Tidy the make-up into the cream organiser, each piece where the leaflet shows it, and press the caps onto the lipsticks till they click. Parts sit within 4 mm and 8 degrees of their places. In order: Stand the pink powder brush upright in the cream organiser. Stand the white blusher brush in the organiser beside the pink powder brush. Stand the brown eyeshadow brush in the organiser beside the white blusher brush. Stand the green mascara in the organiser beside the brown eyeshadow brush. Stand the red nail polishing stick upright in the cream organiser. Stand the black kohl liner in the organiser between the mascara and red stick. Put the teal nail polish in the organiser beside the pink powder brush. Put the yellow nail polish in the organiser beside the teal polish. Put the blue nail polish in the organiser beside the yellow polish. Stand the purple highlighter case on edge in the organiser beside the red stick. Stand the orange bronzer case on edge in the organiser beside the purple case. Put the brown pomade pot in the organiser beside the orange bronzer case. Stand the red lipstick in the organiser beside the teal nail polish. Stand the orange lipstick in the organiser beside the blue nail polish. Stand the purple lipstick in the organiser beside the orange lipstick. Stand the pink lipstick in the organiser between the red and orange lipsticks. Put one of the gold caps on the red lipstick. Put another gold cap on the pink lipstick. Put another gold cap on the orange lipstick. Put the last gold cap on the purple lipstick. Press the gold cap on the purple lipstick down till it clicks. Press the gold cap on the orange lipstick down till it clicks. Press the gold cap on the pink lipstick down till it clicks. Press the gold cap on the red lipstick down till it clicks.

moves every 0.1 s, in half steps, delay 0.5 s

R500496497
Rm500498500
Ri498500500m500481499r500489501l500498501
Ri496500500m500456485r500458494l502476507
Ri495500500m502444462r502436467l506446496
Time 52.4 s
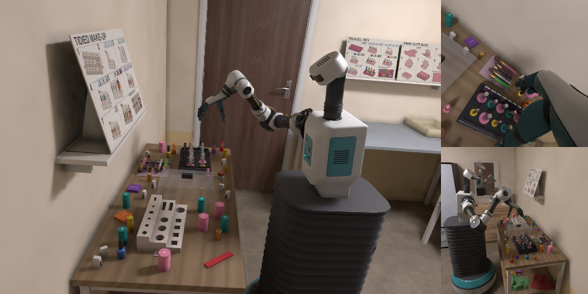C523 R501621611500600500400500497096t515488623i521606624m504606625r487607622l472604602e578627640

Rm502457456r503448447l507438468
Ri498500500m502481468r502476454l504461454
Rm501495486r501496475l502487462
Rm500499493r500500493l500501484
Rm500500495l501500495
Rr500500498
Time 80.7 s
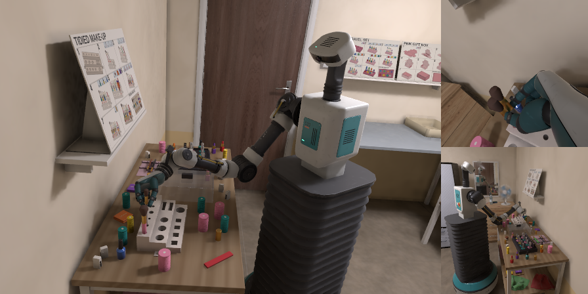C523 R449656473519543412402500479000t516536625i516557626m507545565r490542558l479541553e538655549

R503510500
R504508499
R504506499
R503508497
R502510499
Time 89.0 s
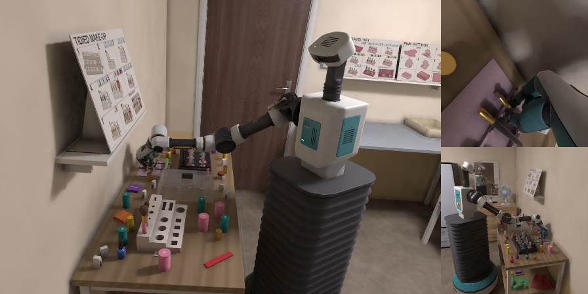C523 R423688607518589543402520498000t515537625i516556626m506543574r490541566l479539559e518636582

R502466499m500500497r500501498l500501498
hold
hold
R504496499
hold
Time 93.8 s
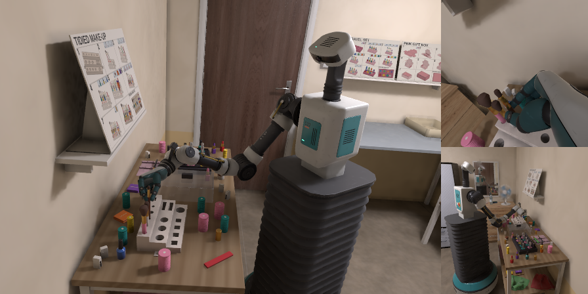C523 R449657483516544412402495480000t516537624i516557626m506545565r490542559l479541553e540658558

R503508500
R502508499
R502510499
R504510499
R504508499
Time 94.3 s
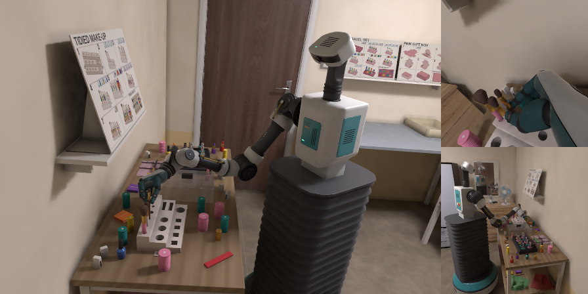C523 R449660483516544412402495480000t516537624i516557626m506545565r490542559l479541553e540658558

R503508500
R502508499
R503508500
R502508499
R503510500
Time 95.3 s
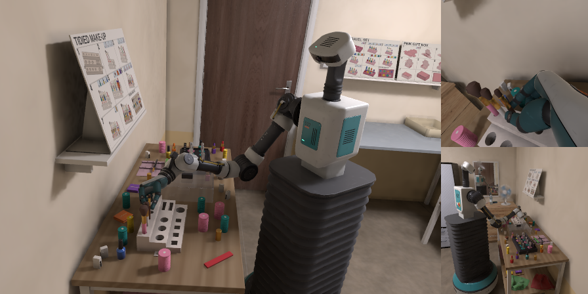C523 R449666483516544412402495480000t516537624i516557626m506545565r490542559l479541553e541659559

hold
R503496500t500503499i500496499
Rt499500500i500499500
R503494500t500498500i500502500
R503494500t500496500i500504500
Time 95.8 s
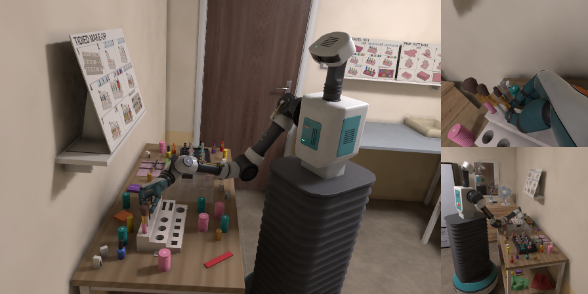C523 R449668483516544411402495480000t515538624i516557626m506545566r490542559l479541553e541659559

R503494500t500491500i499509499m500500502r500500502l500500502
R503490503m500498504r500500503l500499504
R500476513t500495500i499505500m500499504r500500504
R499462527503500500500i500501500m500500502l500499504
R499464555514500501500m500500502r500500502l501499503
R500474581530500501500m500500502r500500502l500500502
R502486595537498500500l501500501
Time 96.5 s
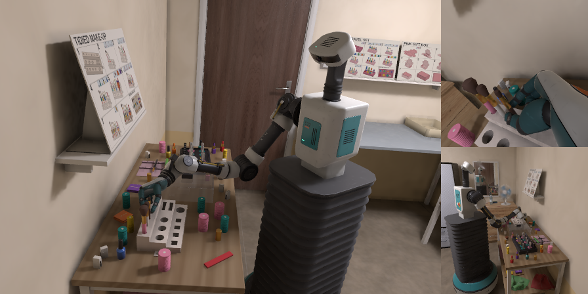C523 R449668483516544412402495480007t515531625i516563626m506545567r490542560l478541554e541659559

R502490595540498501500m500500502
R502494595540498501500m500500502r500499501
R500494594541498502500m500500502
R502494592540498501500m500500502
R502494592541498499500r500499501
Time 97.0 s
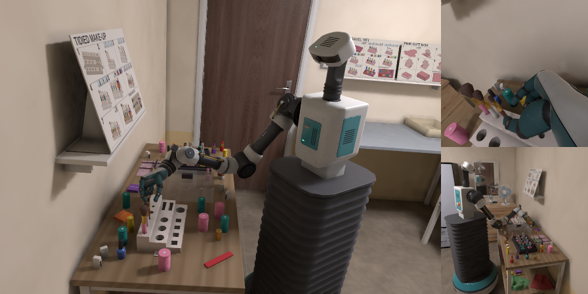C523 R448662494515552416402496480011t515528625i515566626m506543571r490542564l479539559e539658566

R502494592541498499500
R502494592541498502500
R502494592541498502500
R502496592540498501500
R502496592541498499500
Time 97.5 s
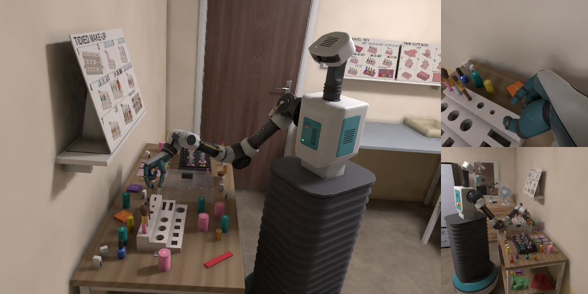C523 R448662519515577439402502478011t515528625i515566625m506543574r490541565l479539559e535654581

R502496592541498499500
R501498591541498499500
R502502592541498502500
R502508592541498502500
R502512592541500502500
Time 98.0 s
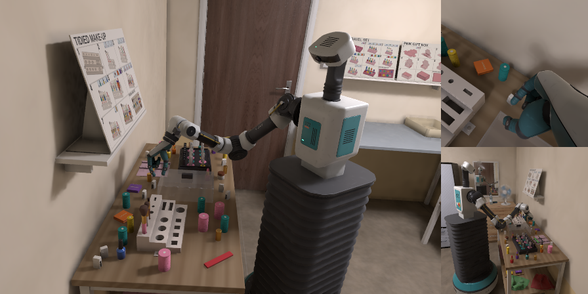C523 R447663546515595472403509479011t515528625i515566625m506543574r490540566l479539559e532647594

R502520592541500499500
R502524590540498501500
R502530590540498501500
R502534592541498502500
R502538590541500502500
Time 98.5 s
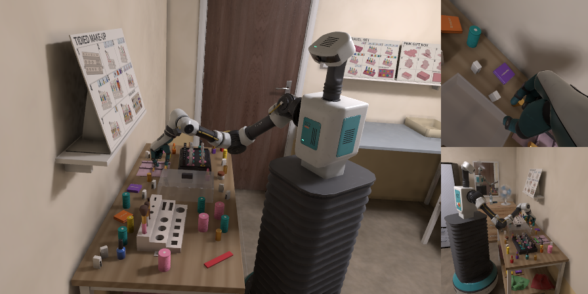C523 R447664571514599507403515482011t515528625i515566625m506543574r490540566l479539559e532644600

R502538587538500502500
R502532571531498500500
R502522556526498499500
R503510529
R502502509507500502500
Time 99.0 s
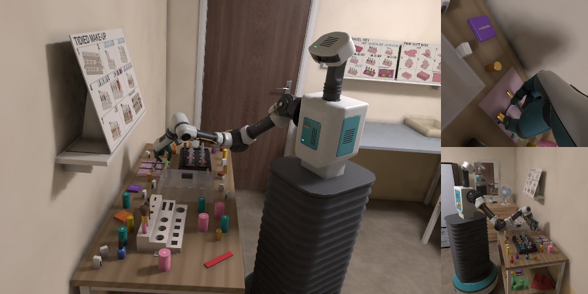C523 R446671593513592537403519487011t515528625i515566625m506543574r490540566l479539559e536645604

hold
hold
hold
hold
hold
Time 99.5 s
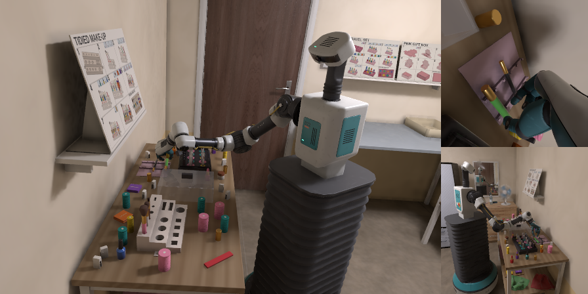C523 R446678610513580558403522491011t515528625i515566625m506543574r490540566l479539559e539647605

R502496499
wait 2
R502518499497500500500
R502538499497498500500
R502544499
R502532499
R503516500
hold
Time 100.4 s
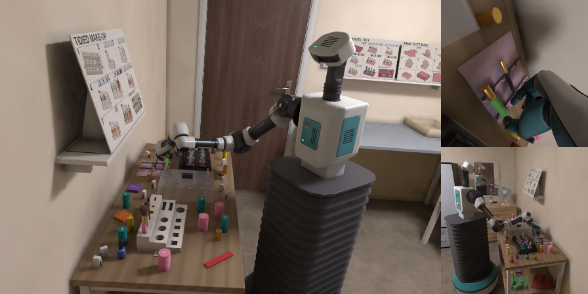C523 R445679610512580558403521491011t515528625i515566625m506543574r490540566l479539559e539647605

hold
R502496499
hold
Rt500505500i500495500
hold
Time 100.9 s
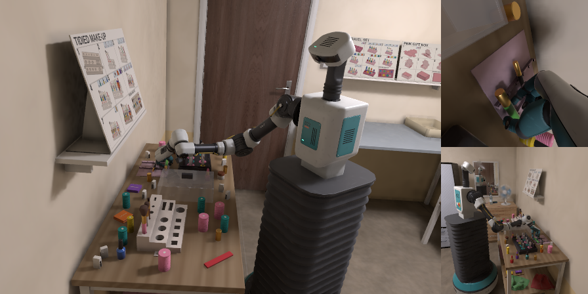C523 R446687610512581558403521490011t515528625i515566625m506543574r490540566l479539559e541649603

Rt500505500i500495500
Rt500505500i501494500
Rt500501500i500498500
Rt501505498i501494498m500500499r500500499
Rt501511496i501490496m500500497r500500497l500500497
Rt501514495i502488495
R504486499m500500497r500500497
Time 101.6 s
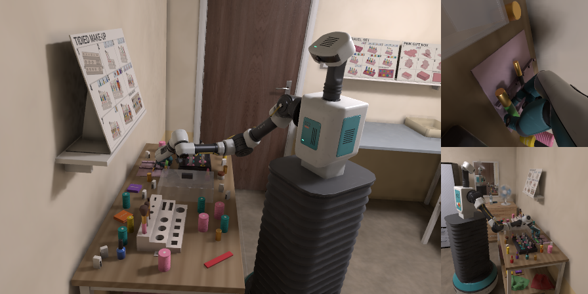C523 R445687610512581558403521490005t515532625i515562626m506543574r490540566l479539559e541649603

R503470497i502488496m500500497r500500497l501501498
R502460499m500500497l501501498
R502460499m500500497r500500497l501501498
R503468500m500500497r500501497l500500498
hold
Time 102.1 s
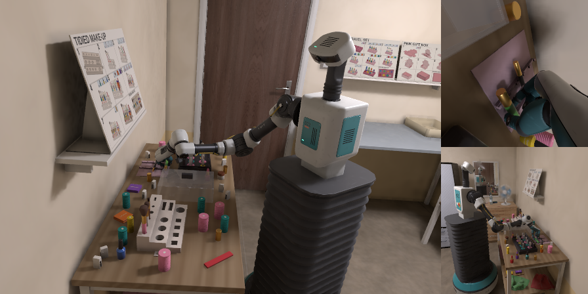C523 R445687610512581558403521490002t515534624i516560625m507543572r490540563l479539557e541649603

Rm500500497r500501497l500500498
hold
R502496499m500500497r500501498l500501498
R502492496497500500500
R501476486494500500500
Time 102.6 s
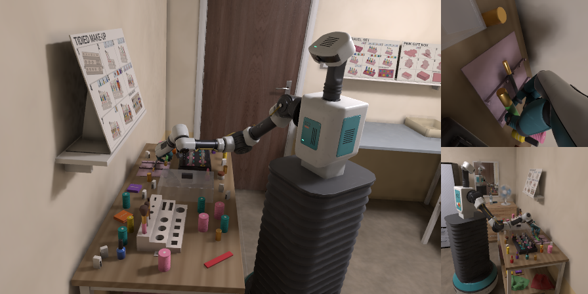C523 R446680610511581558403521490002t515535624i516560625m507544568r490540560l479540554e540647605

R502454472489502499500m500501499r500501499l500501499
R502436443479502500500
R503430419469502500500
R503428404463500500500
R504432402462502498500
R505438400459502498500
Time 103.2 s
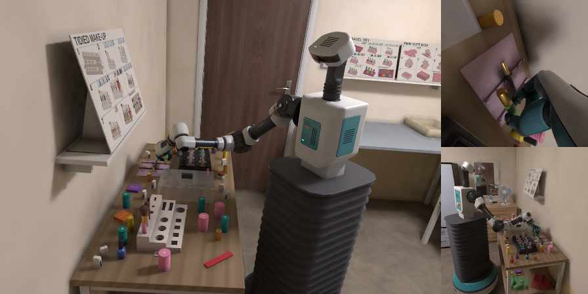C523 R446677608512582556403521490002t515535624i516560625m507544564r490542557l478541551e538646606

R503446395457502499500
R503456395457502499500
R503466395457502499500
R503476395459502498500
R503484395457502499500
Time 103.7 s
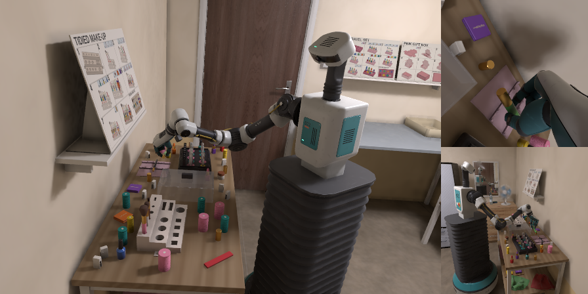C523 R446663590513593534403519486003t515535624i516560625m507545563r490542556l478542551e533643603

R504492392457502499500
R505496394457502499500
R505500394457502499500
R505502394457502499500
R503506395457502499500
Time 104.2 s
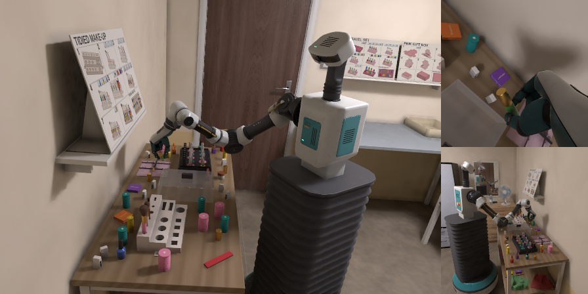C523 R447654559515599495403514481003t515535624i516560625m507545563r490542556l478542551e527644592

R503508395457502499500
R505512394457502499500
R505514394457502499500
R503514395459504501500
R503514398460504499500
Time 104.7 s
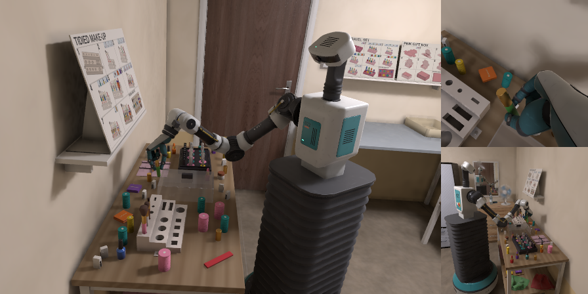C523 R448654531516590460403508479003t515535624i516560625m507545563r490542556l478542551e529649581

R506512414466502500500
R506508435474502501500
R503504466486502502500t502511497i502487496r499501500
hold
hold
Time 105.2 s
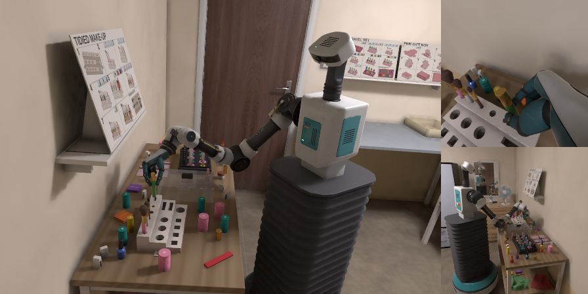C523 R448657506517572433402503478003t515535624i516560625m507545563r490542556l478542551e534654570

R503496500
hold
hold
hold
R504496499
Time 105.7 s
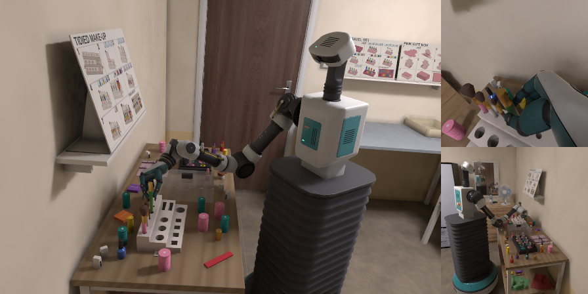C523 R449659492516558420402499480003t515534624i516559625m507545563r490543556l478542551e538657562

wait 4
R503500500
R503502500
R503506500
R503508500
R504510499
R504508499
R504508499
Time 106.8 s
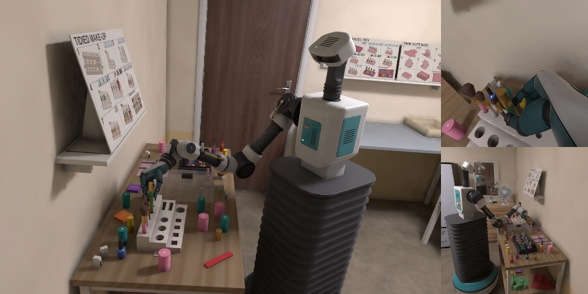C523 R449659492516558420402499480003t515534624i516559625m507545563r490543556l478542551e538657562

R503508500
R502510499
R502508499
R502508499
R503508500
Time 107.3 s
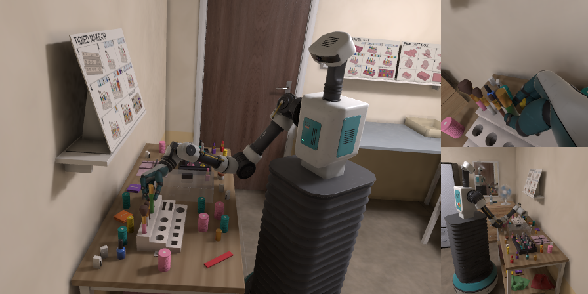C523 R449662492516558420402499480003t515534624i516559625m507545563r490543556l478542551e539658562

R503510500
R503508500
R503508497
R503508497
R503510500
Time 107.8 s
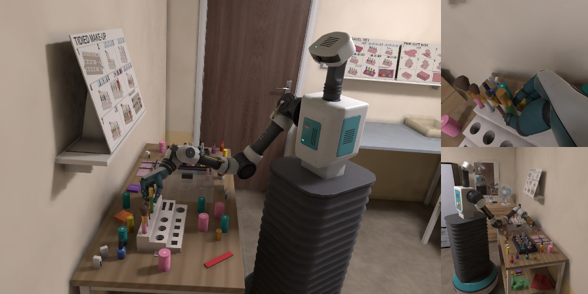C523 R449665492516558420402499480003t515534624i516559625m507545563r490543556l478542551e539658562

R503510500
R503508500
R502508499
R503506500
hold
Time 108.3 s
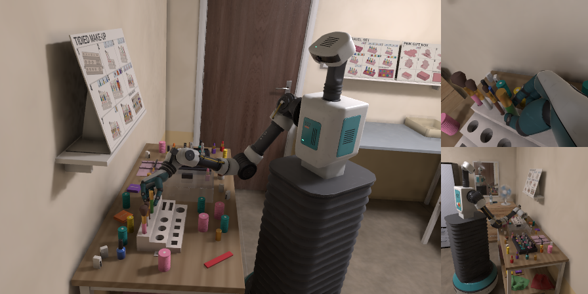C523 R449668492516558420402499480003t515534624i516559625m507545563r490543556l478542551e540659562

hold
hold
Rt501506498i501494498
Rt500501500i500499500
Rt500498500i500502500
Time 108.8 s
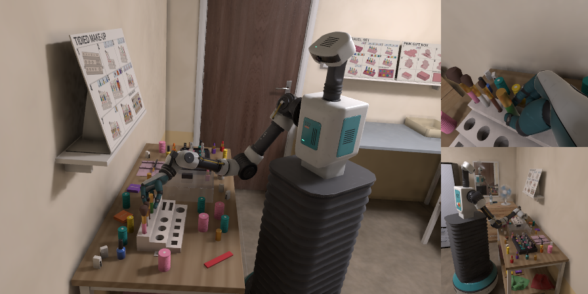C523 R449671492516558420402499480003t515534624i516559625m507545563r490543556l478542551e541659562

Rt500496500i499504500
Rt500495500i499506500m500500502r500499502l500499501
Rt500495500m500499505r501497503l501497503
Rt500497500i500503500m500499504r500499505l500499504
Rt500499500m499499507r500499503l501498504
R501486504r500500502l501499506
R499464514m500500505r500501504
R503458529507504499500r500501504
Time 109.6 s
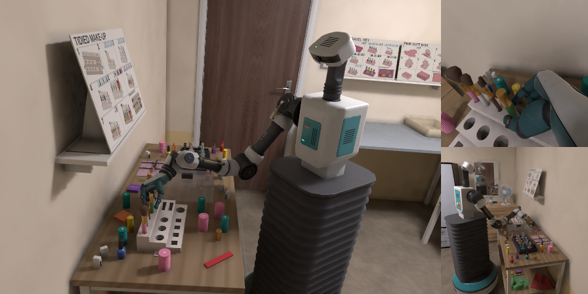C523 R449671492516558420402499480011t515529624i515565626m507545564r490542557l478542551e541659563

R515472542517512496500m500500502
R526494549525520492500m500500502r500500502
R528504549528524492500r500499501
R529508547529524494500
R529508547529524494500r500499501
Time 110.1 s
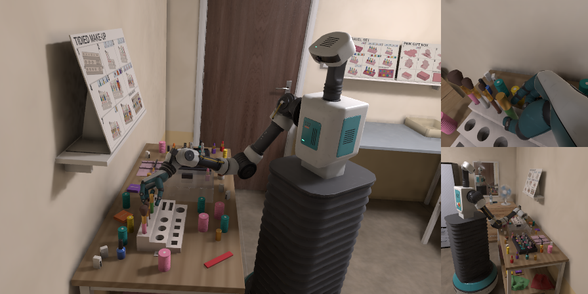C523 R449666495515560421402499481013t515527624i515567626m507543572r490542563l479539559e540658565

R527504545529524494500
R527502545529524491500
R525500539526522494500
R521498532522518495500
R515498521515512496500
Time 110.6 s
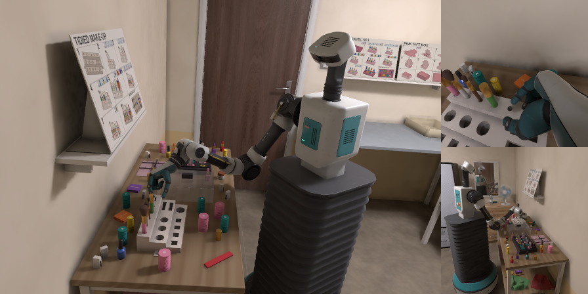C523 R454668508505575435400507501013t515527624i515567626m507543574r490541565l479539559e547662566

hold
hold
R502496499
hold
hold
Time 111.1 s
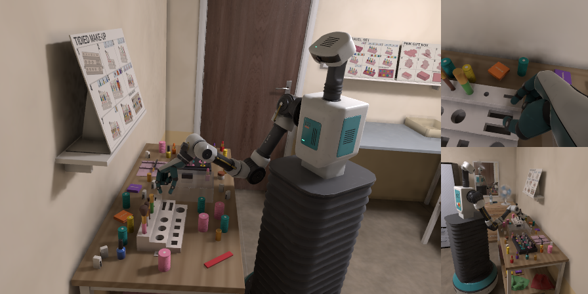C523 R459669518499587450402510519013t515527624i515567626m507543574r490540566l479539559e551664562

Rt500496501i500505501
Rt500484502i499518502
Rt500471501i500531500
Rt500469499i500532497
Rt500475496i501522496
Rt500486497
hold
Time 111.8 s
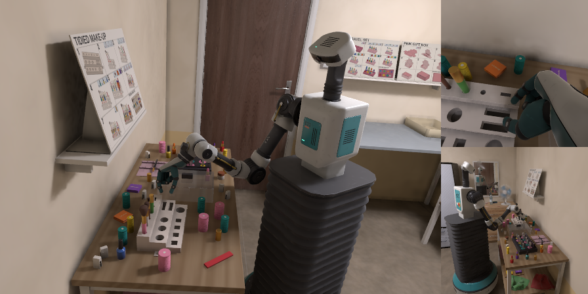C523 R459669519499587451403510520020t515523625i515573627m507543574r490540566l479539559e551664562

hold
hold
hold
B500501500
B501506499
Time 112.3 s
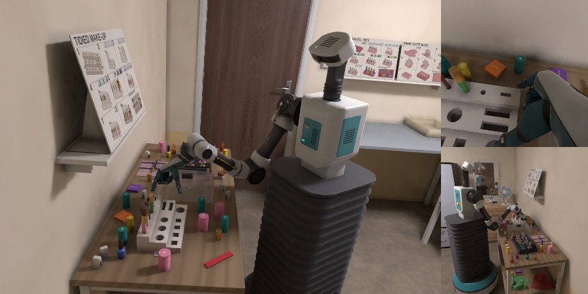C523 R459669519499587451403510520071t515489623i515606624m507543574r490540566l479539559e551664562

B503513497
B504521494
B506529492
B507537489
B509544488
B510551486
B512557484
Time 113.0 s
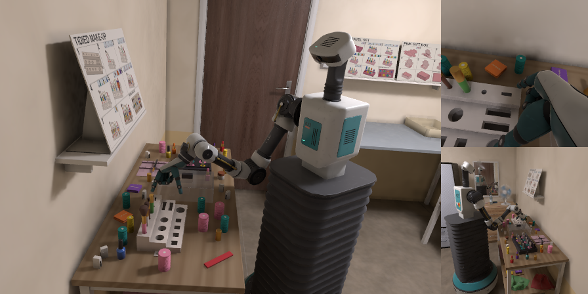C523 R460669517499587451403510520072t515488623i515606624m507543574r490540566l479539559e552664557

B513560483
B514565482
B514569481
B515572480
B516573479
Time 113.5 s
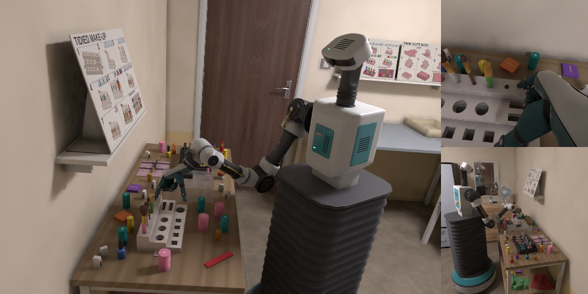C523 R466669504497587451403510524072t515488623i515606624m507543574r490540566l479539559e559664542

B516574479
B515574479
B515573480
B515570480
B514566481
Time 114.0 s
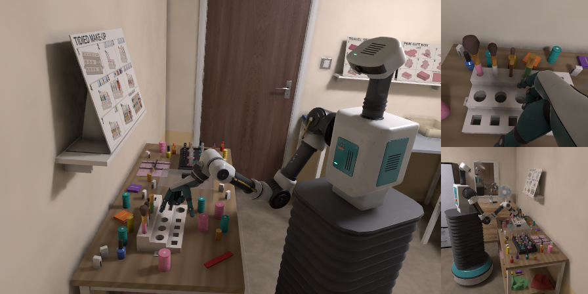C523 R475669477494587451405510531072t515488623i515606624m507543574r490540566l479539559e572664506

B513562483
B512559484
B511553485
B510548486
B508541488
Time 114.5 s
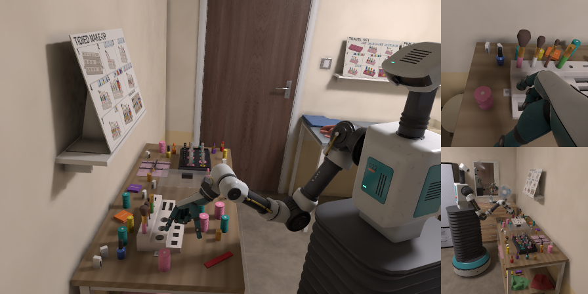C523 R483669451490587452408510538072t515488623i515606624m507543574r490540566l479539559e581664473

B507534491
B505526493
B504518495
B502509497
hold
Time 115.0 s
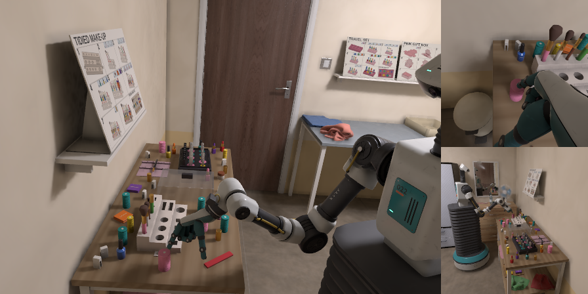C523 R487669431487587453410510543072t515488623i515606624m507543574r490540566l479539559e586664449

hold
hold
hold
hold
hold
